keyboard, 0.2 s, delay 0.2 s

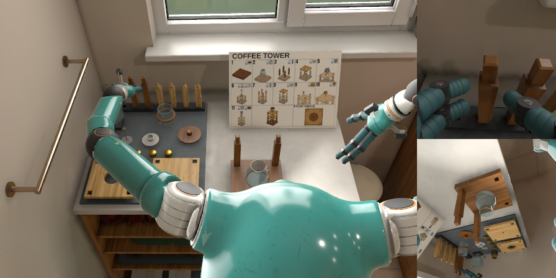R 355 838 763, -51 84 19, -35 0 -94, 126, tips 0 -75 146, 12 74 147, -12 74 147. L -345 1018 1219, 2 54 84, 100 -1 -2, 32, tips 0 25 146, 12 -24 147, -12 -24 146. Base. Camera 1971, -3 74 68, 100 4 0

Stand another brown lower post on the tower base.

L> f6 w7 x1
